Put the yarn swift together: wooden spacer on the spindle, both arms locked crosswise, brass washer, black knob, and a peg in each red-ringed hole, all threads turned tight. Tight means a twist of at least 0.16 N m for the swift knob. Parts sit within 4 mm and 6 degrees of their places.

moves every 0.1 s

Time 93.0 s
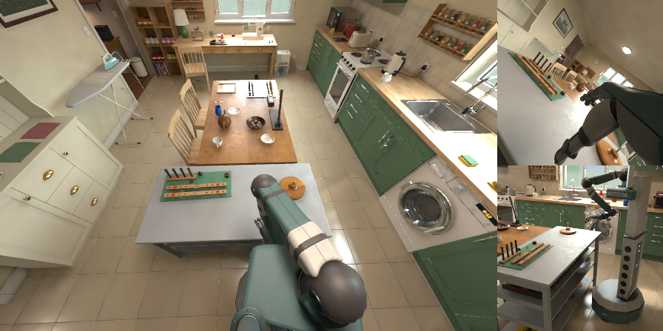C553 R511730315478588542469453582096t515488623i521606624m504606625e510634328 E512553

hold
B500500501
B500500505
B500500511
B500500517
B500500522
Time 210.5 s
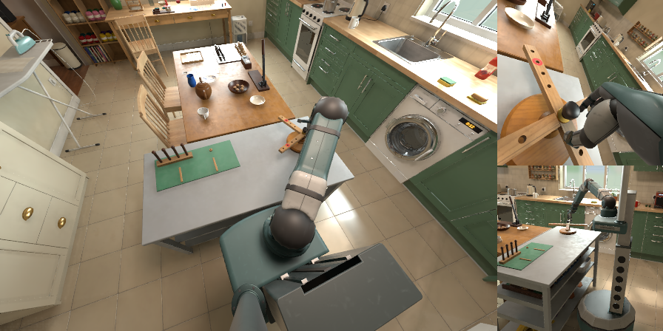C557 R592691443500600500540500592029t515515624i515575626m506544574e556583350 E478557

R510501533500500500500i501497499
R495500512500499500500i500504500
R484498504501498500500t503506501i500506501
R480499507501497500500t506507501
R484499512501497500500t509509501i500502500
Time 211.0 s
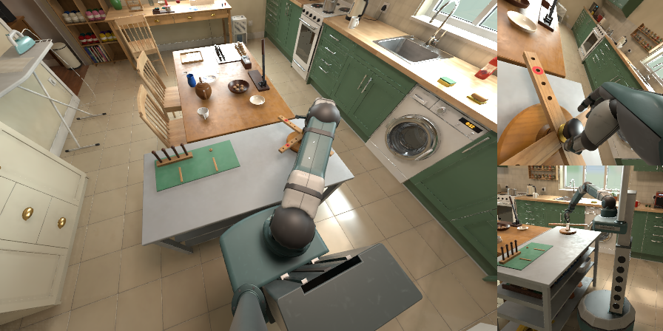C557 R588692449500600499537501593040t511506624i515578626m506544574e554590353 E478557

R488500510501498500500t510514501
R486500485t506516500
R484500460t502513499
R493498466t498502499
R506499489499501500500t497496500
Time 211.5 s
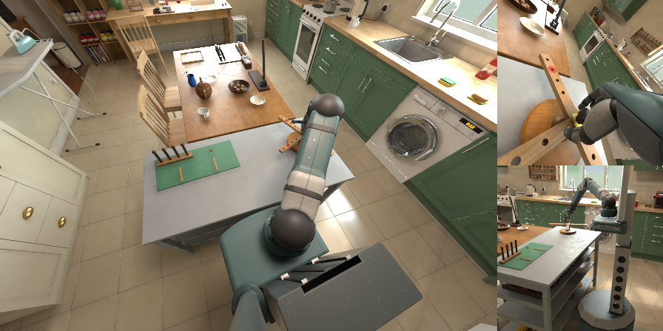C557 R583691441500600501536499593028t518521624i516583626m506544574e552581351 E478557

R516502499499503500500t497494500
R520501494500504500500t498496500i499495500
R518500486i499493500
R514500488499503500500i499490499
R516501513i500487499
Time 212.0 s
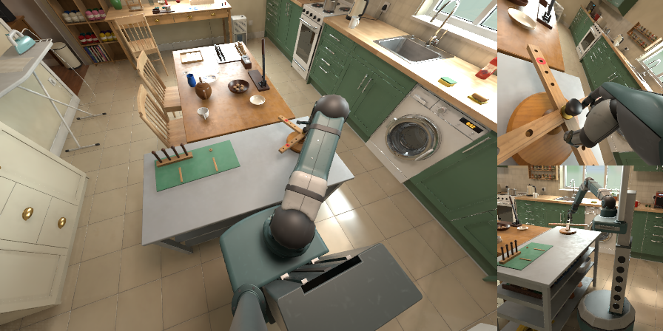C557 R590692438500600500540500592032t515516624i514581625m506544574e555581349 E478557

R519501539i501488499
R509501533500499500500i500497500
R494500512i500503501
R484498504501498500500i500505501
R481499507501497500500t507506500
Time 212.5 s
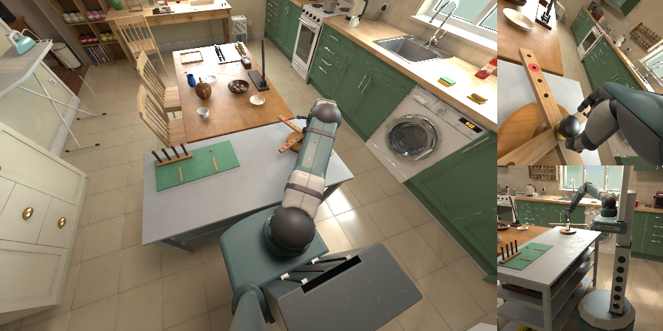C557 R590692449500600500538500592038t508508624i515577626m506544574e555590353 E478557

R483499513500497500500t509508501
R487499511500498500500t510513501
R486500485t507516500
R484500460t503512499
R493498466501501500500t499502500
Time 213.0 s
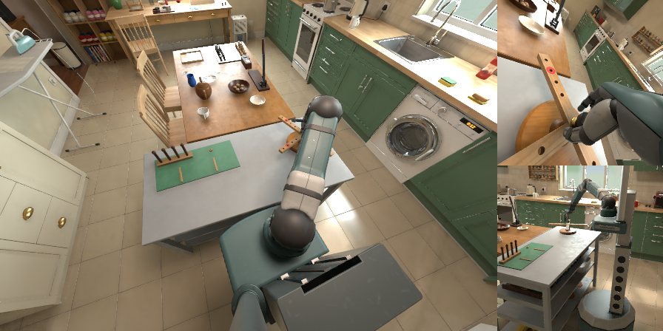C557 R582692441500600500536500593026t519521624i515579626m506544574e552583351 E478557

R506499489500502500500t496496500
R516502499499502500500t496495500
R520501494499503500500i498496499
R518500486500504500500t499498500i498494499
R512500486i498490499
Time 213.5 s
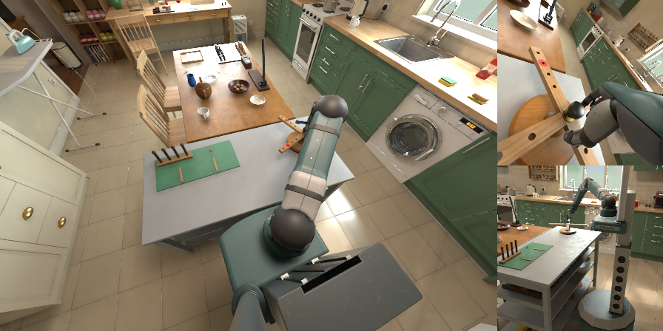C557 R589692438500600501540499592034t515516624i514586625m506544574e554581349 E478557

R502500503499500500500i500487499
R495500521499498500500i501488500
R494500522500498500500i502491500
R496501512i502494500
Ri501500500
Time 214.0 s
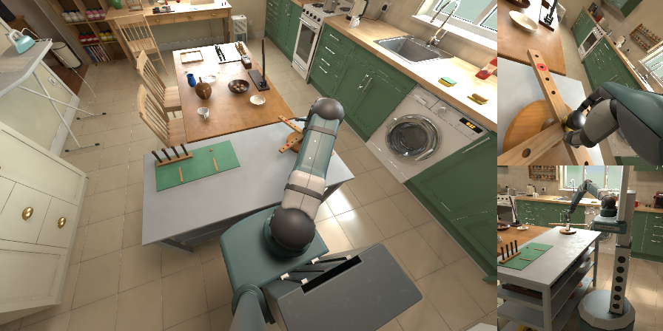C557 R588692444500600500538500592028t515515624i515573625m506544574e554585351 E478557

Ri500504500
Ri500505500
hold
R498499498
R487498490500499500500i500501500
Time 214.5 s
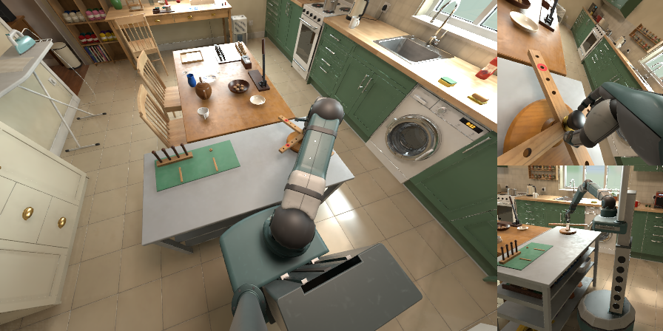C557 R587692443500600500538500592030t515515624i515578625m506544574e554585351 E478557

R478498483500497500500
R488498488500499500500
R504500497i500494500
R516500498499502500500i500491500
R520500494500503500500i499491500
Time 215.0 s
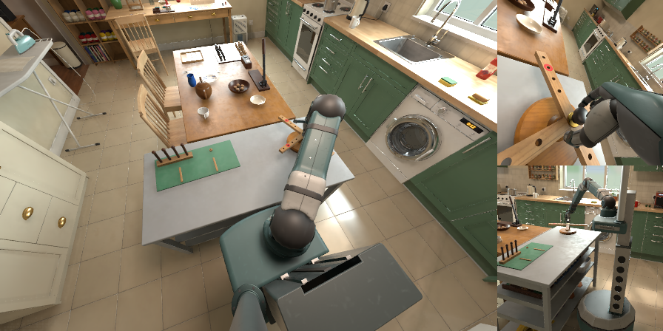C557 R586691440500600500537500593034t515515624i517585625m506544574e553581349 E478557

R517500487500504500500i498489500
R513500487i498487500
R516500512i500485499
R519501538i501487499
R510502533i501498500
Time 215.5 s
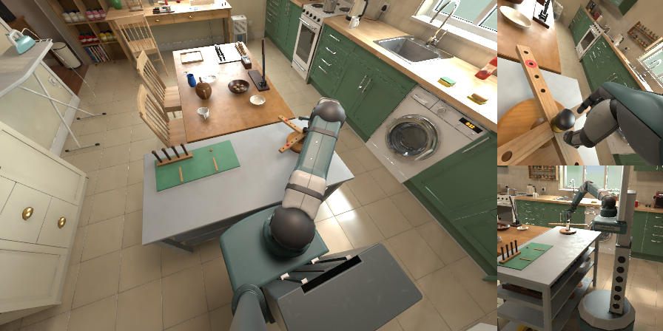C557 R594692447500600500540500592029t514513624i515572625m506544574e556588351 E478557

R495501512500499500500i500505500
R484498503501498500500t503504500i500506500
R481499506501497500500t506505500
R484499512t508507500
R488499510500498500500t509511500
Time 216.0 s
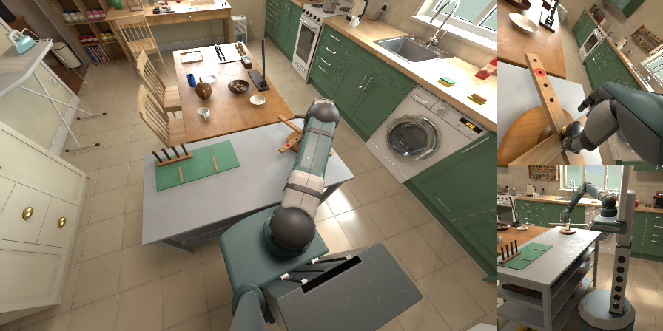C557 R588692450500600500537500593040t513506624i515578625m506544574e554590353 E478557

R486499486t506514500
R483500461t503513499
R492499466500501500500t499503500
R506499488500502500500t497497500
R517501498499503500500
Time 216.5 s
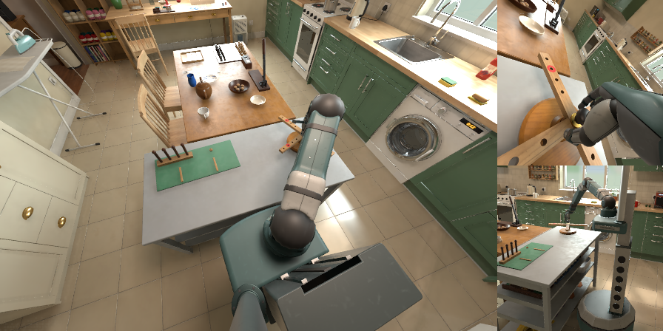C557 R583692440500600500536500593030t517519624i516583625m506544574e553581350 E478557

R521500494500503500500i499494500
R518500486500504500500i498492500
R514500487i498488500
R516501513i499486500
R519501539i501489499
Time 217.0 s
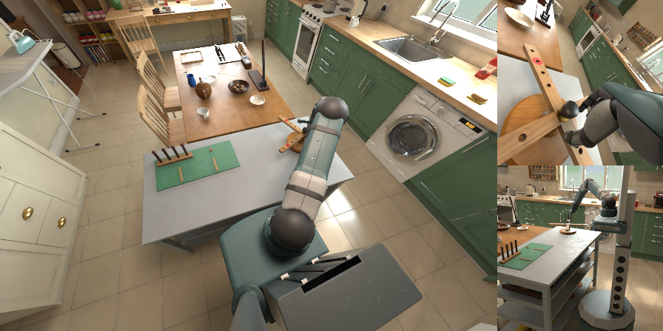C557 R591691440500600500540500592029t516516624i514577625m506544574e556583350 E478557

R510501534i501498500
R495500512500499500500i501503500
R484498503501498500500i500505500
R480499507501497500500t505505500
R484500513500497500500t508506501i500502500
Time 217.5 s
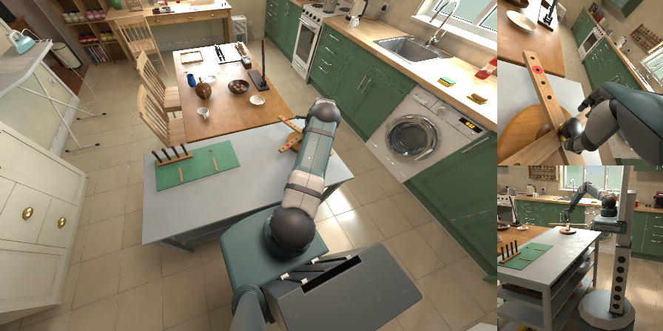C557 R588692449500600500537500593039t510506624i515578625m506544574e554590353 E478557

R487500510500498500500t509511501
R486500485t506515500
R483500460t503513499
R492498466t499503499
R506499489500501500500t497497500
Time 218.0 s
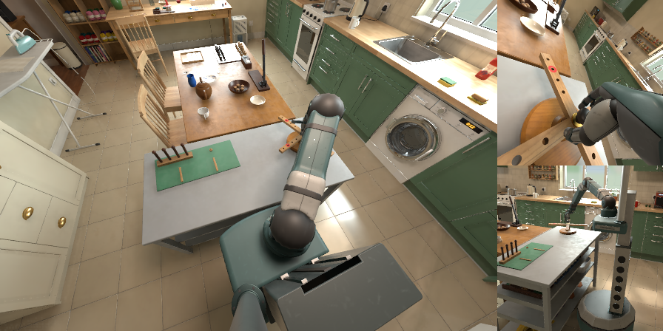C557 R583692440500600500536500593029t518520624i516584626m506544574e552581351 E478557

R517501499499503500500i499494500
R521500494500504500500t498496501i498493500
R518500486500504500500i498492500
R512501486i499488499
R502501503499500500500i501487500
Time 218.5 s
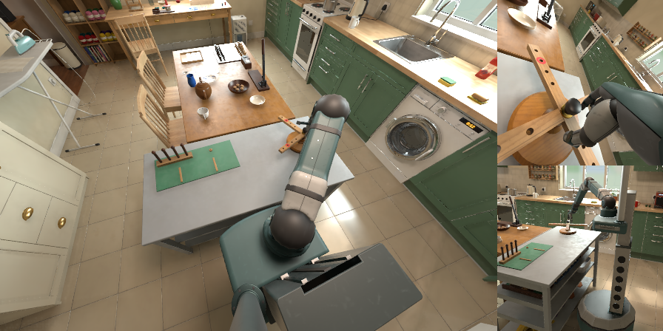C557 R590692437500600500540500592033t515515625i514582625m506544574e555580349 E478557

R495500521499498500500i501488499
R494500522i502491499
R495501512500499500500
Ri501497500
Ri500502501
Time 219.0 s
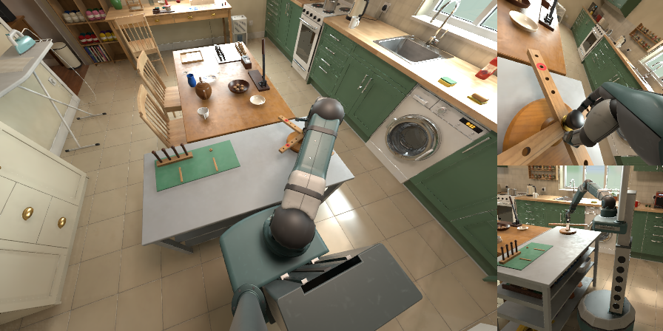C557 R588692444500600500538500592028t515515625i515572625m506544574e554585351 E478557

Ri500504501
Ri500504500
R498499499i500504500
R487499490500498500500
R478500484
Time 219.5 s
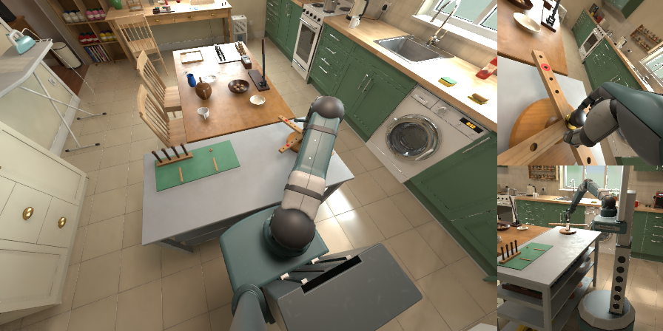C557 R585692441500600500537500593033t515515625i515582625m506544574e553583350 E478557

R487500489
R503500497i500492500
R515501498499502500500i500490500
R519501494500503500500i499489499
R517501487500504500500i499488499
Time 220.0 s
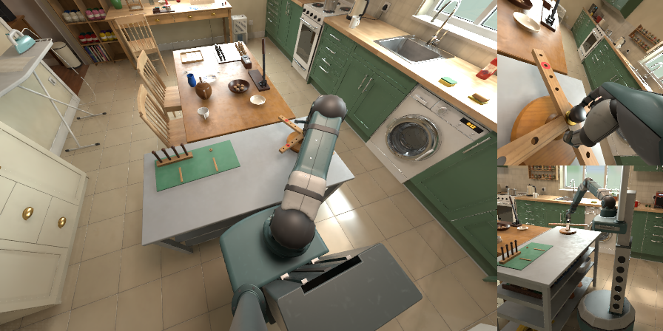C557 R587692440500600500538499593035t515515625i516586626m506544574e554581349 E478557

R513500487i499486499
R516500512i500484499
R519500538i501486499
R510501533i501496500
R495501512500499500500i500505501
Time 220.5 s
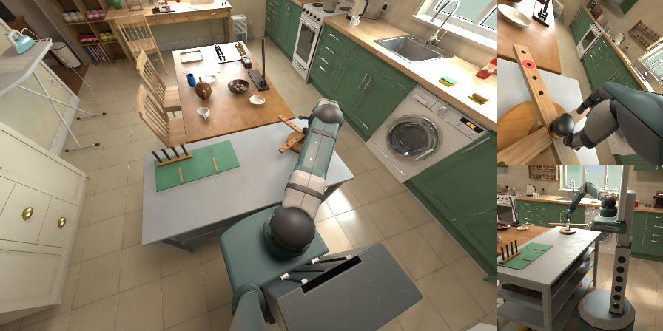C557 R593692447500600499540501592032t512511625i515571625m506544574e556591352 E478557

R484498503501498500500t502504500i500507501
R481499507501497500500t505505499
R484499512t508507500i500503500
R488499510500498500500t509511500
R486499485t507514500
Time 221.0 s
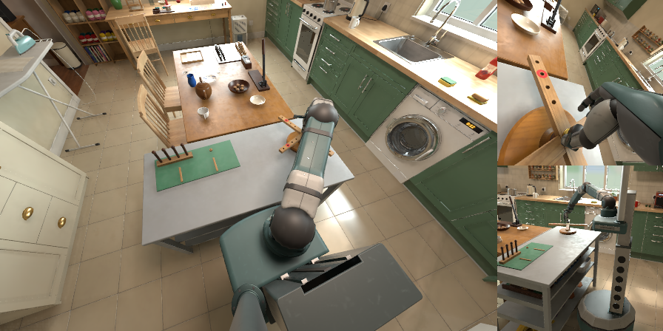C557 R586692450500600500536500593034t517512625i515578625m506544574e553591353 E478557

R483500461t503513499
R492499467501501500500t499503500
R506499489500502500500t497497500
R517501498499503500500i499494500
R521500493499503500500
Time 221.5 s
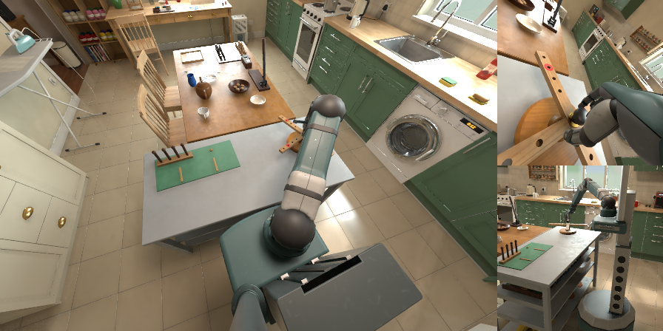C557 R586692440500600500538500593033t516517624i516585626m506544574e553581349 E478557

R518500486500503500500t499498500i498492499
R514501487500503500500i499488499
R515501513i500486499
R519500539i501488499
R510501534i501497500
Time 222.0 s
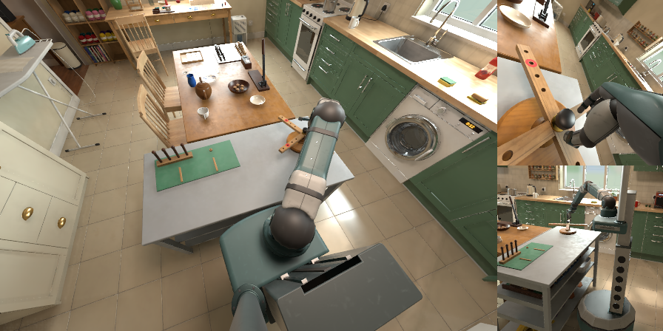C557 R594692446500600500540500592030t514513624i515573624m506544574e556588351 E478557

R495501512500499500500i501504501
R484498503501498500500t502504500i500505501
R480499507500497500500t505505500
R484499512500497500500t508507501i500502500
R490499512t509511501
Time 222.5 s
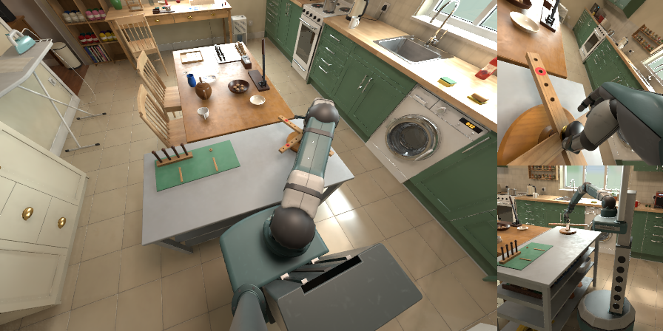C557 R587692450500600499536501593039t514506624i515578625m506544574e554591353 E478557

R498499496501500500500t507514500
R505499479501502500500t503514499
R506499478t499510499
R503499489500501500500t497505499
Rt496497500
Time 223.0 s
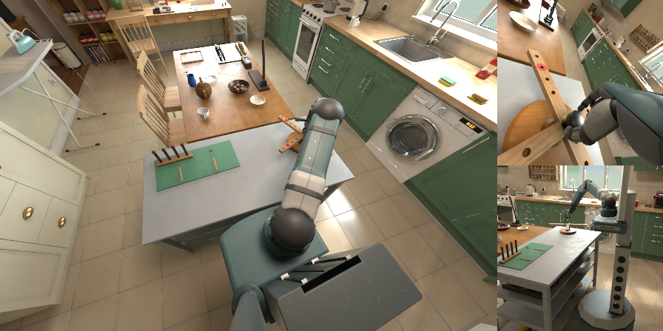C557 R588692444500600500538500592024t518522624i515578625m506544574e554585351 E478557

Rt497494500
R500500499
Rt499496500
Rt499505500i500495500
Rt499505501
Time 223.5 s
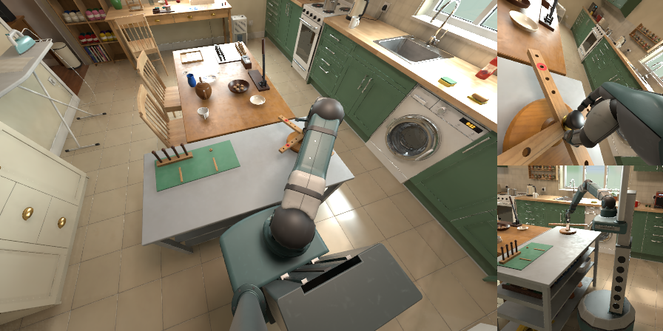C557 R588692444500600500538500592026t515518624i515576625m506544574e554585351 E478557

Ri500495500
Rt500504500i500495500
Rt500505500i500495500
Rt500505500i500495500
Rt500500499i500499500
Rt501505499i501493499m500500499
Rt501511497i502487497m500500497
